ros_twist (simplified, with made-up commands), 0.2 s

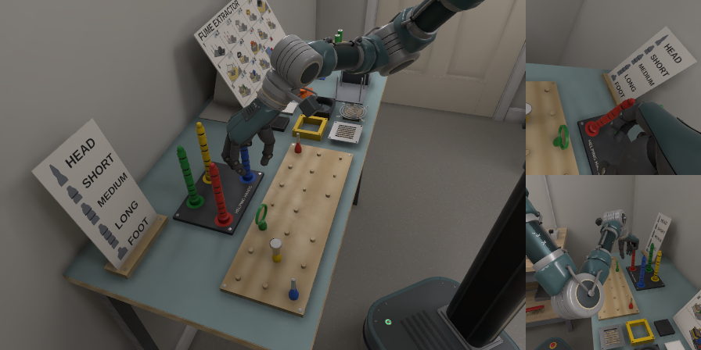R 482 -262 966, -1 -1 -100, 100 -3 -1, 34, tips 15 22 124, 24 71 126, 6 71 125, -10 41 64, -22 40 58. Base. Camera 639 293 1487, -22 -69 -69, -93 36 -7

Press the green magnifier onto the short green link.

twist: {linear: {x: 0.021, y: 0.161, z: -0.113}, angular: {x: 0.01, y: 0.00, z: 0.51}}
gripper: {position: 0.034}
thumb: {thumb_x: 0.000, thumb_y: 0.000, thumb_z: 0.000}
index: {index_x: 0.000, index_y: 0.000, index_z: 0.000}
middle: {middle_x: 0.000, middle_y: 0.000, middle_z: 0.000}
ring: {ring_x: 0.000, ring_y: 0.000, ring_z: 0.000}
little: {little_x: 0.000, little_y: 0.000, little_z: 0.000}
cmd_vel: {linear: {x: 0.000, y: 0.000}, angular: {z: 0.00}}
